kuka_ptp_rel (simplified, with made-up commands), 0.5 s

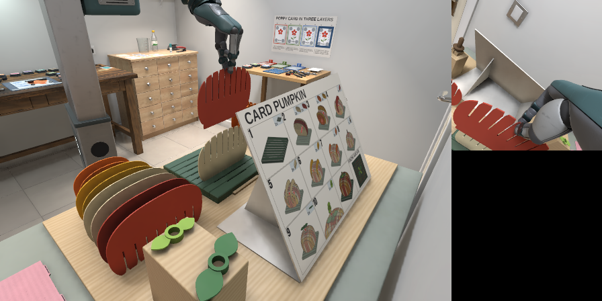R joints 81 45 110 -16 1, 160 -571 1135, 2 -7 -100, 14 -99 7, 0, tips 15 39 124, 17 52 126, 7 43 67. Torso joints 941. Base. Camera -207 -1073 1246, 52 71 -47, 81 -58 1

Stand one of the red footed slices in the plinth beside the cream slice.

PTP_REL {A1 0.38, A2 -0.11, A3 0.14, A4 -0.06, A5 -0.17}
SET_thumb({thumb_x 2.0, thumb_y 0.0, thumb_z 0.1})
SET_middle({middle_x 0.0, middle_y 1.1, middle_z -1.7})
SET_base({forward -16.4, left 0.0, turn_left 0.03})
